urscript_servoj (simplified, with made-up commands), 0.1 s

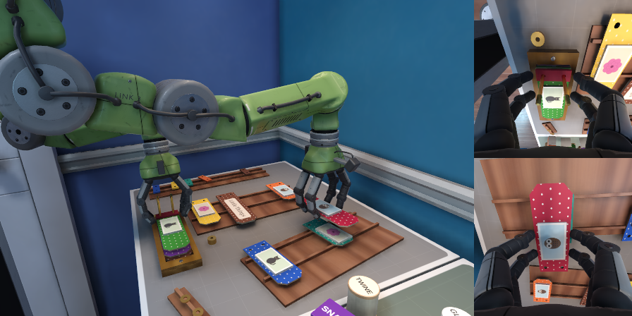R joints 1 9 53 33 141 117 -39, 583 -207 63, 1 -1 -100, -100 1 -1, 53, tips 18 -35 147, 18 34 147, -18 34 146, -18 -35 147. L joints -35 -48 59 92 150 119 -13, 278 4 46, -3 -21 -98, 99 -16 0, 63, tips 18 40 147, 18 -39 147, -18 -38 146, -18 39 146. Torso joints 747. Base. Camera 127 -638 386, 46 83 -31, 87 -50 -5
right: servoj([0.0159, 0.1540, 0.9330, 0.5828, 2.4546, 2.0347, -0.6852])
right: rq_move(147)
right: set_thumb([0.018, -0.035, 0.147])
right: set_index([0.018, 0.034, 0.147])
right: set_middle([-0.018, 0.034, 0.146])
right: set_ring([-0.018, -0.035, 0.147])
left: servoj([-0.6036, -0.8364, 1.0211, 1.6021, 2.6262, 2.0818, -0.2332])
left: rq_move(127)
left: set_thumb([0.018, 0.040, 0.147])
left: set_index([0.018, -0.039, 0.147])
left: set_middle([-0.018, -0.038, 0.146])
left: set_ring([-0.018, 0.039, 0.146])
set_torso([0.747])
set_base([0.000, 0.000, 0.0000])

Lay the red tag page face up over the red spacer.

right: servoj([-0.0336, -0.0640, 1.0938, 0.6998, 2.4000, 2.1393, -0.6766])
right: rq_move(178)
right: set_thumb([0.018, -0.034, 0.147])
right: set_index([0.018, 0.032, 0.146])
right: set_middle([-0.018, 0.032, 0.146])
right: set_ring([-0.018, -0.032, 0.147])
left: servoj([-0.6024, -0.8576, 1.0647, 1.6192, 2.5924, 2.1406, -0.2610])
left: rq_move(125)
left: set_index([0.018, -0.040, 0.147])
left: set_middle([-0.018, -0.039, 0.146])
left: set_ring([-0.018, 0.040, 0.146])
set_base([0.000, 0.000, 0.0001])
